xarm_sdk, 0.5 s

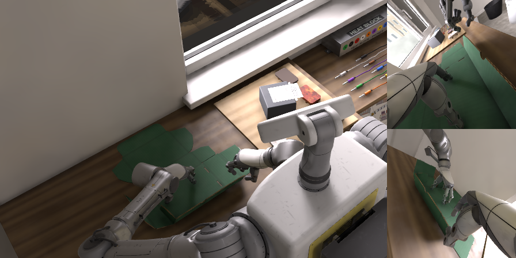R 449 -128 864, 24 13 -96, 84 47 27, 16, tips 16 28 122, 18 74 123, 7 47 80, -11 44 72. L 578 32 800, 6 -4 -100, -14 99 -5, 103, tips 9 10 133, 25 -107 137, 7 -113 135, -11 -44 71. Base. Camera -392 584 2383, 55 -36 -75, -62 -78 -8
right.set_servo_cartesian([449.3, -128.0, 863.6, 164.2, 0.2, 119.4])
right.set_gripper_position(133)
right.move_thumb(16.0, 27.9, 122.2)
right.move_index(17.5, 73.9, 123.4)
right.move_middle(7.1, 46.7, 80.2)
right.move_ring(-10.6, 43.6, 71.6)
left.set_servo_cartesian([578.1, 32.1, 800.1, -177.4, 3.1, -171.9])
left.set_gripper_position(848)
left.move_thumb(8.8, 9.8, 133.1)
left.move_index(24.9, -106.8, 136.5)
left.move_middle(6.8, -112.9, 135.5)
left.move_ring(-10.5, -43.5, 70.9)
base.move(0.0, 0.0, 0.0)

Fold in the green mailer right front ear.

right.set_servo_cartesian([449.2, -127.9, 863.4, 164.2, 0.2, 119.5])
right.set_gripper_position(131)
right.move_thumb(15.2, 28.0, 122.1)
right.move_index(17.0, 73.8, 124.2)
right.move_middle(7.2, 46.7, 80.5)
right.move_ring(-11.3, 43.1, 71.3)
left.set_servo_cartesian([578.6, 32.0, 797.2, -176.6, -1.9, -172.0])
left.set_gripper_position(850)
left.move_thumb(8.9, 9.6, 133.5)
left.move_index(25.1, -111.5, 134.8)
left.move_middle(6.8, -113.1, 135.4)
left.move_ring(-10.5, -43.4, 70.3)
